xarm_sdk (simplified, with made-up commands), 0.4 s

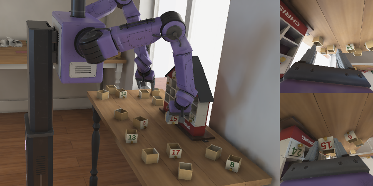R 494 -136 872, 9 57 -82, -99 14 -1, 49. L 478 197 921, 35 46 -82, -81 59 -1, 66. Base. Camera -223 -1455 1505, 35 88 -33, 93 -34 9
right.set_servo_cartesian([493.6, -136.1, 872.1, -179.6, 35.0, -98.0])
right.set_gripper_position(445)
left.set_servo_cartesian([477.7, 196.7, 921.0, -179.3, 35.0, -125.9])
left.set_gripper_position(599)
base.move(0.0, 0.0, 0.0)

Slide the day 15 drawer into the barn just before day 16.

right.set_servo_cartesian([492.9, -95.6, 885.6, -180.1, 35.2, -118.5])
right.set_gripper_position(355)
left.set_servo_cartesian([452.7, 277.7, 897.6, -179.6, 34.9, -104.5])
base.move(0.2, 0.0, 0.0)
